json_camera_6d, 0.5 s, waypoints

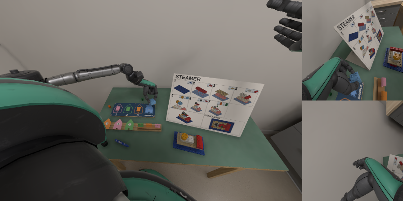R 325 -222 249, -34 -77 53, 90 -11 43, 96, tips 15 -12 123, 21 106 124, 4 106 125, -13 107 122, -28 104 102. L 4 -6 588, 14 89 42, -83 34 -45, 14, tips 16 -27 125, 16 -67 125, 7 -45 63, -10 -43 56, -22 -42 51. Base. Head 34 44. Camera 578, -4 -68 -73
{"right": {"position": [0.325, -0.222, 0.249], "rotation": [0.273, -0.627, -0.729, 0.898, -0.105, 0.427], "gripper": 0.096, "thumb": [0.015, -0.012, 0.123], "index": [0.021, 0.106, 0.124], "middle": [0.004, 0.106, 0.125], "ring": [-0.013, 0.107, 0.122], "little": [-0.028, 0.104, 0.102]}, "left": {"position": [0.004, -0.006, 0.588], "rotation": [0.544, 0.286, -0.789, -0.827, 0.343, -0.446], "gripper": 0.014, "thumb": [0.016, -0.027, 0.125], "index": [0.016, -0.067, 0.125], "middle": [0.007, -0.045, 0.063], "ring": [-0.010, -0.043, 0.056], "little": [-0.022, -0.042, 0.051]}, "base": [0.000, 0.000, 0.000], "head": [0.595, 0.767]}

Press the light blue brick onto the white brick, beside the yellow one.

{"right": {"position": [0.325, -0.222, 0.249], "rotation": [0.273, -0.627, -0.729, 0.898, -0.105, 0.427], "gripper": 0.096, "thumb": [0.015, -0.012, 0.123], "index": [0.021, 0.106, 0.124], "middle": [0.004, 0.106, 0.125], "ring": [-0.013, 0.107, 0.122], "little": [-0.028, 0.104, 0.102]}, "left": {"position": [0.152, 0.100, 0.509], "rotation": [0.838, 0.075, -0.541, -0.465, 0.617, -0.635], "gripper": 0.000, "thumb": [0.019, -0.051, 0.117], "index": [0.018, -0.045, 0.118], "middle": [0.007, -0.045, 0.063], "ring": [-0.010, -0.043, 0.056], "little": [-0.022, -0.042, 0.051]}, "base": [0.000, 0.000, 0.000], "head": [0.595, 0.766]}
